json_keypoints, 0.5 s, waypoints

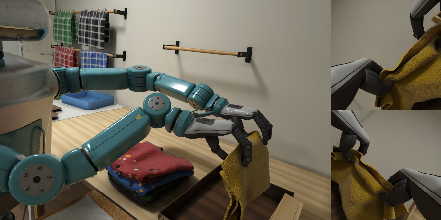R 759 38 212, 61 -7 -79, 78 -9 61, 5, tips 14 42 122, 21 61 125, 4 62 126. L 826 183 212, 58 -20 -79, -74 26 -61, 4, tips 22 -42 122, 21 -63 125, 4 -60 124. Base. Camera 696 -465 462, -22 93 -28, 96 25 8
{"right": {"points": [686.2, 46.6, 306.8, 749.8, 39.4, 204.6, 769.1, 37.2, 219.6], "thumb": [13.5, 42.3, 122.1], "index": [20.8, 61.1, 125.1], "middle": [4.3, 62.5, 125.8]}, "left": {"points": [756.2, 207.5, 307.1, 816.6, 186.3, 204.9, 834.6, 180.0, 219.7], "thumb": [21.5, -42.4, 121.8], "index": [20.7, -63.3, 124.6], "middle": [4.0, -60.1, 123.5]}, "base": [0.0, 0.0, 0.000]}

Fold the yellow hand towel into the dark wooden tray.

{"right": {"points": [696.6, 43.6, 295.7, 762.0, 36.3, 194.9, 777.7, 34.5, 207.2], "thumb": [17.1, 55.7, 116.9], "index": [20.2, 48.7, 120.4], "middle": [4.5, 54.7, 122.5]}, "left": {"points": [766.5, 205.5, 295.0, 828.6, 183.8, 194.1, 843.5, 178.5, 206.4], "thumb": [17.7, -53.7, 117.1], "index": [20.3, -51.5, 120.7], "middle": [4.2, -57.0, 122.2]}}
